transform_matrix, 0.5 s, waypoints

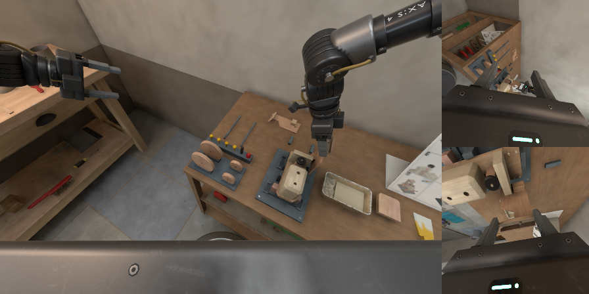R 428 -334 992, -22 -41 -88, 88 -48 0, 72. L 558 317 1122, 43 -75 -51, 25 -44 86, 71. Base. Head 0 55. Camera 122 0 1410, 57 0 -82, 0 -100 0
right matrix: 0.428 0.876 -0.224 0.428 0.774 -0.483 -0.410 -0.334 -0.467 0.002 -0.884 0.992; gripper: 0.072
left matrix: 0.866 0.250 0.433 0.558 0.499 -0.440 -0.746 0.317 0.004 0.863 -0.506 1.122; gripper: 0.071
base: 0.000 0.000 0.000
head: -0.002 0.959

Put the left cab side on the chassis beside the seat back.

right matrix: 0.429 0.876 -0.222 0.431 0.774 -0.483 -0.410 -0.330 -0.466 0.004 -0.885 0.990; gripper: 0.061
left matrix: 0.864 0.251 0.436 0.558 0.503 -0.439 -0.745 0.317 0.004 0.863 -0.506 1.122
